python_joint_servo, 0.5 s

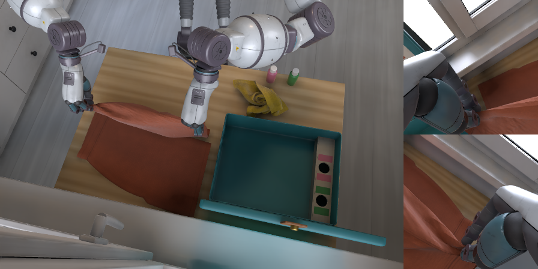R joints 122 74 -104 116 51 -60 67, 707 -403 900, 1 0 -100, 98 -21 1, 0, tips 23 46 154, 30 67 156, 5 62 154. L joints 95 21 -52 95 40 -91 41, 836 -16 1012, 0 0 -100, -98 21 0, 0, tips 21 -46 154, 31 -62 155, 5 -59 153. Torso joints 407. Camera 1217 38 1873, -37 -4 -93, 0 100 -4
right.servo_j([2.137, 1.298, -1.824, 2.027, 0.883, -1.043, 1.166])
right.gripper.move(0.000)
right.move_thumb(0.023, 0.046, 0.154)
right.move_index(0.030, 0.067, 0.156)
right.move_middle(0.005, 0.062, 0.154)
left.servo_j([1.655, 0.366, -0.908, 1.663, 0.693, -1.597, 0.722])
left.gripper.move(0.000)
left.move_thumb(0.021, -0.046, 0.154)
left.move_index(0.031, -0.062, 0.155)
left.move_middle(0.005, -0.059, 0.153)
torso.move(0.407)

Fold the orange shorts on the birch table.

right.servo_j([2.123, 1.259, -1.820, 1.964, 0.898, -1.033, 1.152])
right.move_thumb(0.026, 0.085, 0.136)
right.move_index(0.028, 0.042, 0.143)
right.move_middle(0.007, 0.051, 0.148)
left.servo_j([1.659, 0.339, -0.937, 1.559, 0.655, -1.480, 0.675])
left.move_thumb(0.026, -0.083, 0.137)
left.move_index(0.028, -0.037, 0.143)
left.move_middle(0.007, -0.051, 0.148)
